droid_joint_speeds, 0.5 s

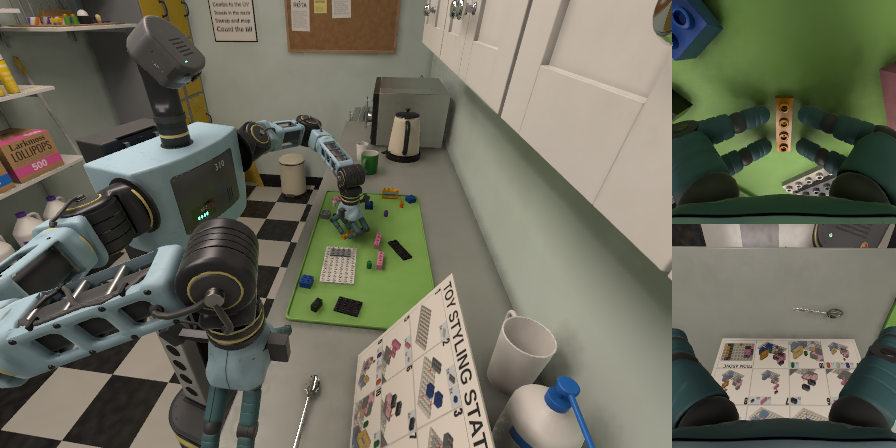R joints 100 66 -81 96 96 -108 -74, 466 -351 222, 0 0 -100, -25 97 0, 112, tips 19 -95 113, 19 94 113, -19 94 113, -19 -94 113. L joints 38 82 -55 126 -105 81 20, 359 319 3, 0 0 -100, 92 -40 0, 23, tips 19 19 109, 19 -20 108, -19 -20 109, -19 20 109. Torso joints 728. Base. Camera 646 -520 636, -31 77 -55, 93 37 0

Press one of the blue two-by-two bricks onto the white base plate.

[0.00, 0.00, 0.00, 0.00, 0.00, 0.00, 0.00, 0.00, 0.000, 0.000, 0.000, 0.000, 0.000, 0.000, 0.000, 0.000, 0.000, 0.000, 0.000, 0.000, 0.09, 0.05, 0.10, 0.06, 0.15, 0.13, 0.00, 0.79, 0.000, 0.000, 0.000, 0.000, 0.000, 0.000, 0.000, 0.000, 0.000, 0.000, 0.000, 0.000, 0.000, 0.000, 0.000, 0.000]
